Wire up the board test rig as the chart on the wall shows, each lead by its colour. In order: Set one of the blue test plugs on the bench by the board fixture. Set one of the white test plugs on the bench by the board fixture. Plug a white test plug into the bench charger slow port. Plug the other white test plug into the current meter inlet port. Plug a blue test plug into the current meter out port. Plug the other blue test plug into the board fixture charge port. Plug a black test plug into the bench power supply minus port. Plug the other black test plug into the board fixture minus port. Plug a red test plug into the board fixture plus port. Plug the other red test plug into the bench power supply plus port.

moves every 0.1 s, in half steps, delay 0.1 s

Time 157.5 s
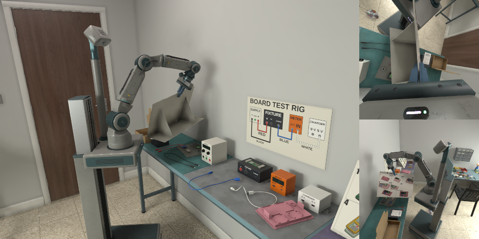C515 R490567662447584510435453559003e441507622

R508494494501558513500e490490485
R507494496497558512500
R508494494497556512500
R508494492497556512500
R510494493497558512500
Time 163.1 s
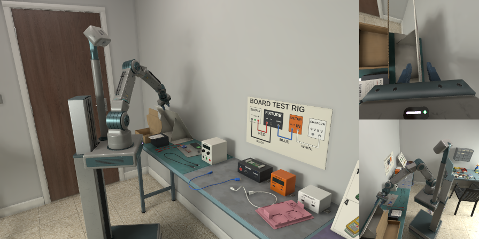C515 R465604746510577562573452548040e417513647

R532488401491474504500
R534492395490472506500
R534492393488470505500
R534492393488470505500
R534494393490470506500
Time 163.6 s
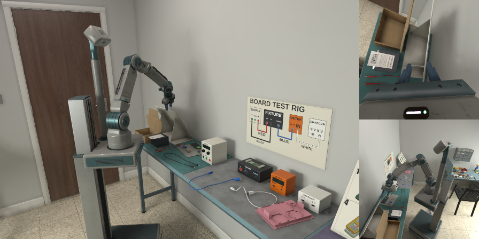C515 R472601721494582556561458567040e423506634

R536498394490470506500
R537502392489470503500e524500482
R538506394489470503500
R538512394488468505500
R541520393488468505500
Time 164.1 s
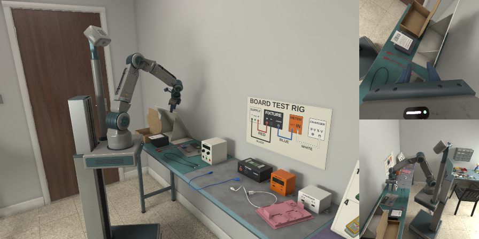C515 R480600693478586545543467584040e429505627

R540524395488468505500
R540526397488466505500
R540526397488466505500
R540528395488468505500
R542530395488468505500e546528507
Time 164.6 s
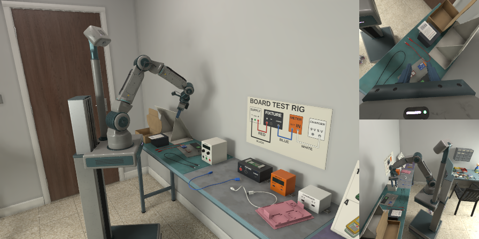C515 R490606666463589528518478596040e440509626

R543532398488468505500
R542536402486468504500
R544540402488468505500
R546542405488468505500
R548546405489470503500
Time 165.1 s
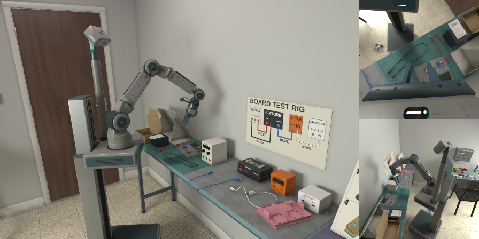C515 R500614640454588506491488599040e453517626

R547546407489470503500
R548546405489470503500
R547544407489470503500
R542540416491474504500
R536534431491478502500e534538499
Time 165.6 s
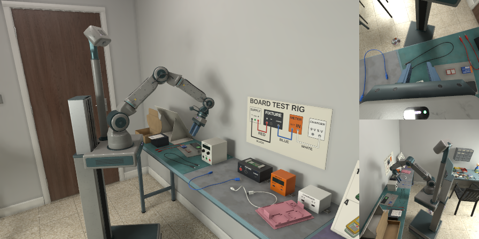C515 R512626616451586485465496594040e467528624

R527526447494482500500e522530502
R519518464496486501500
R509508482
R504502493
hold
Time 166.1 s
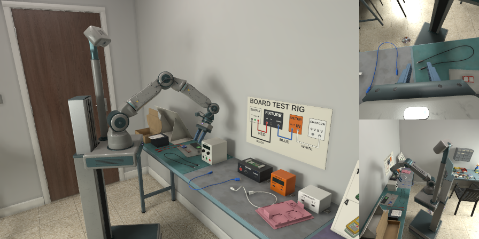C515 R519632603452584474452499588040e473535623

hold
B500500496
B502500485
B504500469
R501500496 B506500452
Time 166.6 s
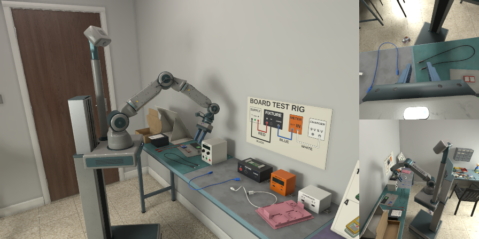C515 R519631602452584475453500588040e474535622

B507500439
B508499430
B508499425
R501500498 B508499425
B508499429
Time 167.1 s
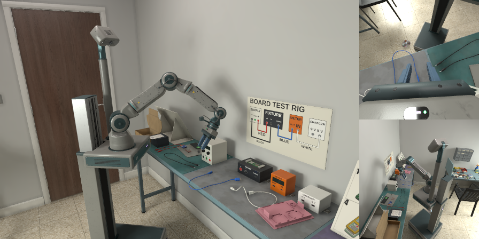C515 R522632573448584486473500596040e482535602

R498500499 B507499436
B506500447
R499500502 B505500462
B503500479
R501500504 B503500493
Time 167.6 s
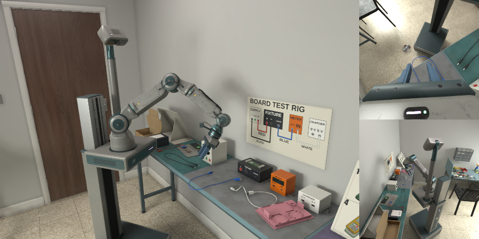C515 R518632544446584497494499600040e485535581

B510500501
B523500503
B536500503
R505502497 B548500503
B557500504
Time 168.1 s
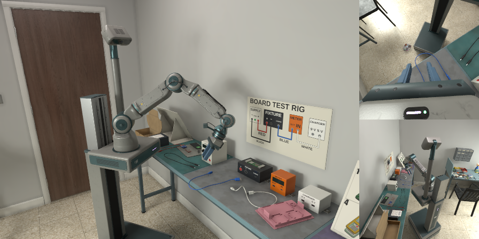C515 R525632540446584498495500600040e493535577

B563500505
B566500505
B567500505
B565500504
B560500504
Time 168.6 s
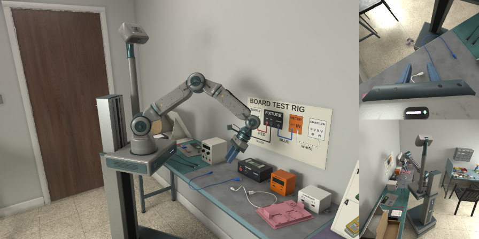C515 R555631528446584497494500600040e522535565

B552500504
B542500503
B531500502
B518500501
hold
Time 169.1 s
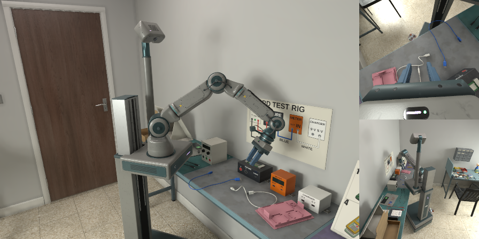C515 R579632519446584496493499600040e545535556

hold
hold
hold
hold
hold
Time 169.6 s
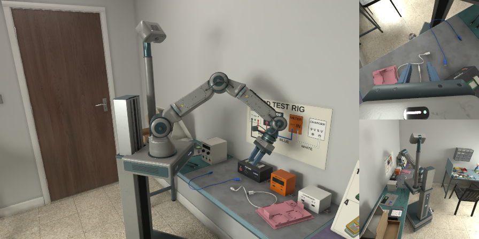C515 R580632519446584496492500600040e547535556

hold
hold
hold
hold
R501520498500498494500
R501542498502496486500
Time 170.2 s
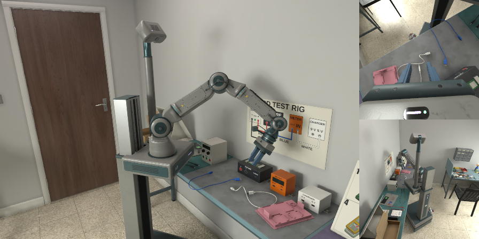C515 R580631519446584496492500600040e547535556

R501568498502494480500
R503584497501494473500
R503596497502492469500
R503596497505492468500
R501588496505494476500
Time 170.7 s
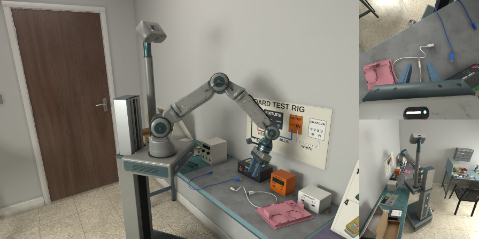C515 R581649518463593495487500599040e547536554

R501574498502498484500
R501556498
R500538500
R500520500
hold
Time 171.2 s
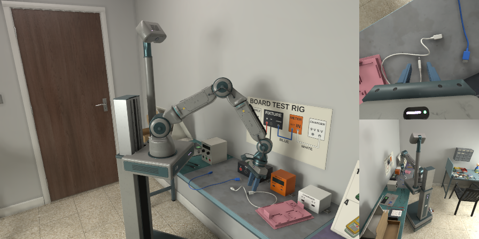C515 R581667518474597496484500599040e550541550

hold
hold
hold
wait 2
R499500502492500498477
R498502506484500498500
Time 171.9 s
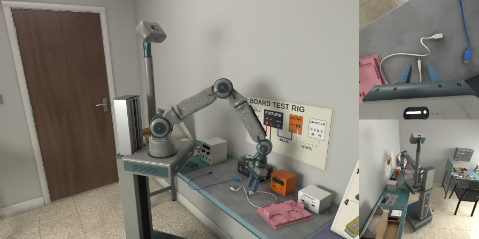C515 R581668518475597496485500599040e551542550

R497504512476498497500
R496506513470500496500e502510588
R496504513466500495500e500516602
R496504515466500495500e496522603
R497504512472498496500e496526588
